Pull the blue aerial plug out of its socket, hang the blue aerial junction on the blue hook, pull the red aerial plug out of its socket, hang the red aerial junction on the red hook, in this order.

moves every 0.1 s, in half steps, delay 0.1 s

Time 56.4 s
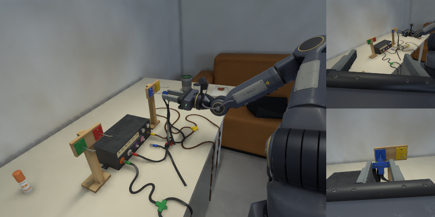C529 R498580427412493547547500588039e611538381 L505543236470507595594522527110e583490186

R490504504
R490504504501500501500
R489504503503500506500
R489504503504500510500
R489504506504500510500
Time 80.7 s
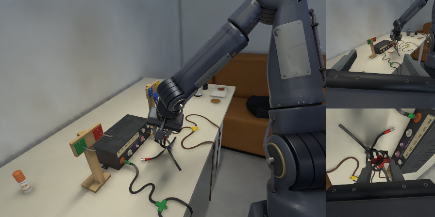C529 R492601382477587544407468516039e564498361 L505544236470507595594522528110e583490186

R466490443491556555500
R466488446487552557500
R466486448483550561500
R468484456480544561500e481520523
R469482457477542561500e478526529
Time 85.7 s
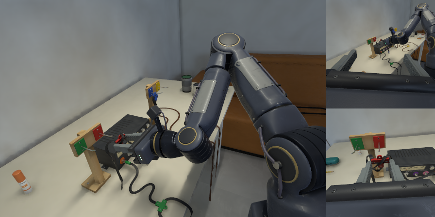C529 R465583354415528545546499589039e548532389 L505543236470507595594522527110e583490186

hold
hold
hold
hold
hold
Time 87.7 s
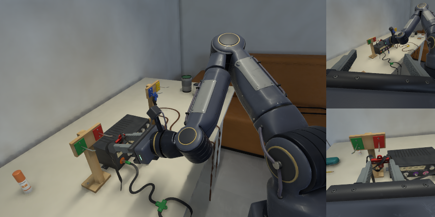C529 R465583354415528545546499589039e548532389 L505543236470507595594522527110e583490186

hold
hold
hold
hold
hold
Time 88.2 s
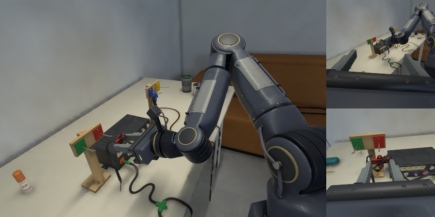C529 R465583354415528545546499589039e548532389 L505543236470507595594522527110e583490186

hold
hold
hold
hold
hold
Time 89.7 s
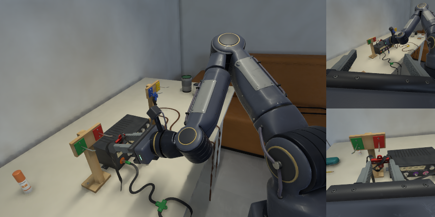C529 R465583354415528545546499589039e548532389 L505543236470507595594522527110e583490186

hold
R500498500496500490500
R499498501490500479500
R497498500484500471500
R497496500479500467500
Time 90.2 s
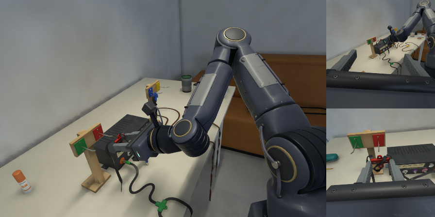C529 R464583354418538543547499588039e551528387 L505543236470507595594522527110e583490186

R499496499476500464500
R499494499478500465500
R500494497482498469500
R500496497487498476500
R501498499493500487500
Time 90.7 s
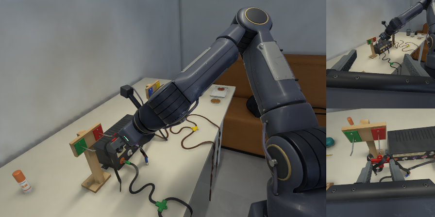C529 R463582354435568534546501589039e559516381 L505543236470507595594522528110e583490186

hold
hold
hold
hold
hold
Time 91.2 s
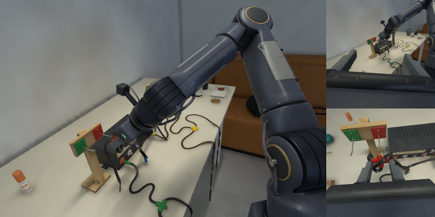C529 R463582354437571532546501589039e559516380 L505543236470507595594522527110e583490186

R504500501
hold
R503498500
hold
hold
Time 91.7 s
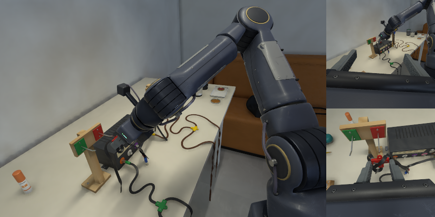C529 R463582354437571532547501589039e559516380 L505543236470507595594522527110e583490186

hold
hold
hold
hold
hold
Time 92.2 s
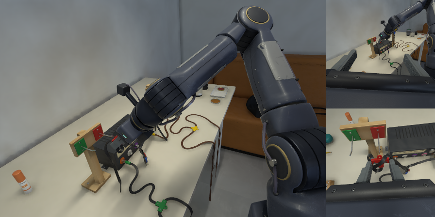C529 R463582354437571532547501589039e559516380 L505543236470507595594522527110e583490186

hold
hold
hold
hold
hold
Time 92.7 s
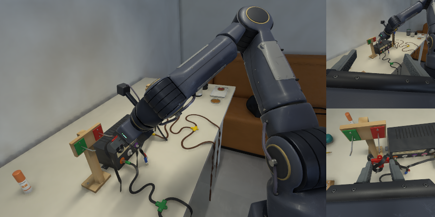C529 R463582354437571532547501589039e559516380 L505543236470507595594522527110e583490186

hold
hold
hold
hold
R499500501
R493502504
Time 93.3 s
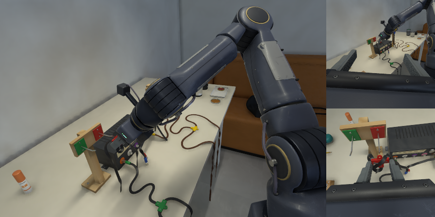C529 R463582354437571532547501588039e559516380 L505543236470507595594522527110e583490186

R490502504
R492500503
R493502504
R493502504
hold
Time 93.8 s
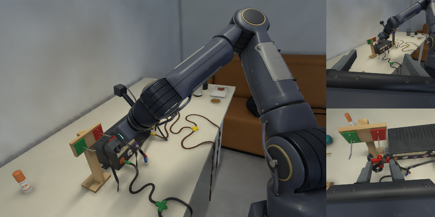C529 R461583355437571532547501589039e557517381 L505543236470507595594522528110e583490186

R500498500
hold
hold
hold
hold
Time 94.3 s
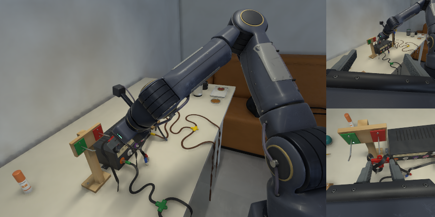C529 R460584356437571532547501589039e557517381 L505543236470507595594522528110e583490186

hold
hold
hold
hold
hold
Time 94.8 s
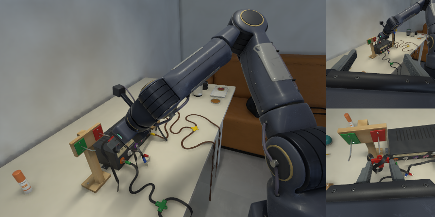C529 R460584356437571532547501589039e557517381 L505543236470507595594522527110e583490186

hold
hold
hold
hold
hold
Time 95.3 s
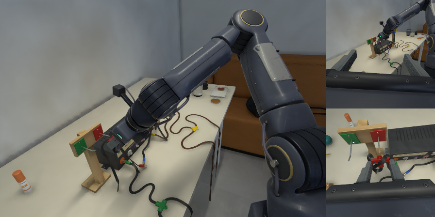C529 R460584356437571532547501589039e557517381 L505543236470507595594522527110e583490186

hold
hold
hold
hold
hold
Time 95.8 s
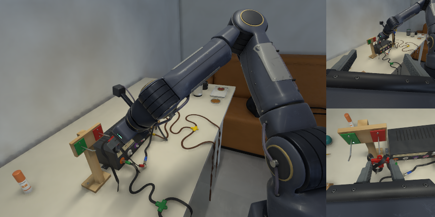C529 R460584356437571532547501589039e557517381 L505543236470507595594522528110e583490186

hold
hold
hold
hold
hold
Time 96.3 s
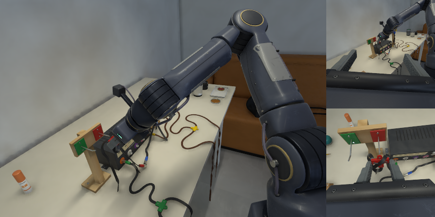C529 R460584356437571532547501589039e557517381 L505543236470507595594522527110e583490186

hold
R494500503503500506500
R489502506506500511500
R485504507507500513500
R483504509506500511500
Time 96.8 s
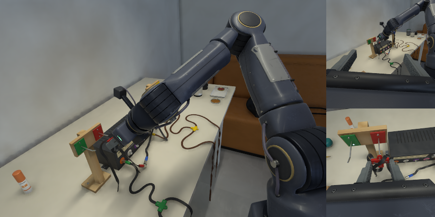C529 R458584357434567534547501589039e556518382 L505543236470507595594522528110e583490186

R482500510504500510500
R480498512504500507500
R479496510506500508500
R482498508504500510500
R490496504
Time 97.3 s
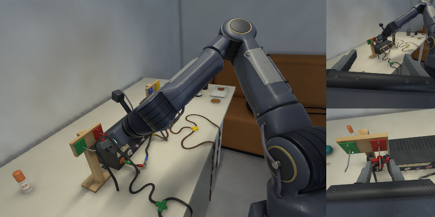C529 R452585360428559537546501589039e551523384 L505543236470507595594522528110e583490186

hold
hold
hold
hold
R503498500501500501512
hold
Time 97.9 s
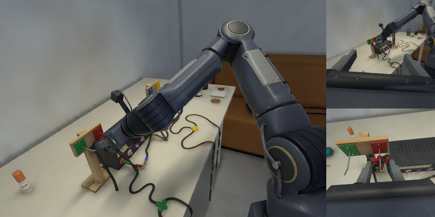C529 R452585360428559537546501589039e551523384 L505544236470507595594522527110e583490186

hold
hold
R506496497
R521486490
R536476482
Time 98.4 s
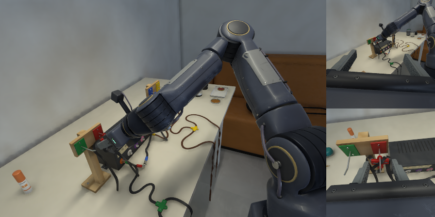C529 R452585360428558537546501589051e551523384 L505544236470507595594522527110e583490186

R552466475
R560460469
R564458467
R561460467e553478485
R552466475e541496498
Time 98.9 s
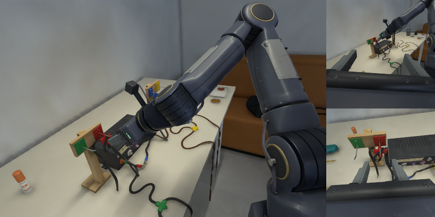C529 R465576353428558537546501589051e563513379 L505544236470507595594522527110e583490186

R536476482
R520486491
hold
hold
hold
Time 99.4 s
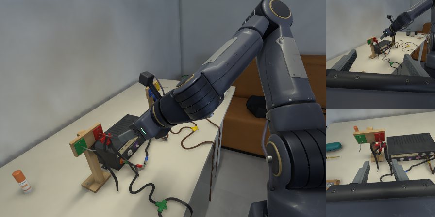C529 R473571349428558537546501589051e569513379 L505543236470507595594522527110e583490186

R503498500
hold
hold
hold
hold
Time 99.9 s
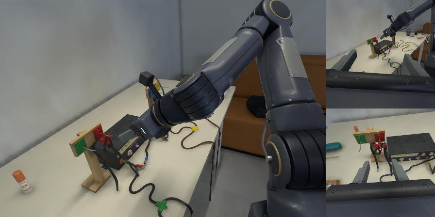C529 R473571349428558537546501589051e569513379 L505543236470507595594522527110e583490186

hold
hold
hold
hold
hold
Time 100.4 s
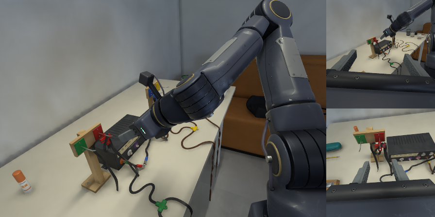C529 R473571349428558537546501589051e569513379 L505543236470507595594522527110e583490186

done
